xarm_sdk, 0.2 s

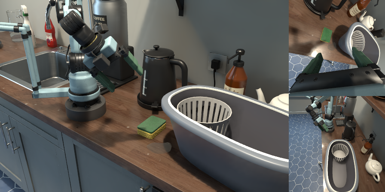R 245 154 241, -11 59 -80, 21 80 57, 94. Camera 1012 140 572, -89 8 -45, 10 100 -1
arm.set_servo_cartesian([244.6, 154.4, 241.4, 144.7, -12.3, 174.0])
arm.set_gripper_position(850)

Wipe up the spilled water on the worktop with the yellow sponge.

arm.set_servo_cartesian([232.8, 163.4, 219.4, 143.1, -0.6, 196.2])
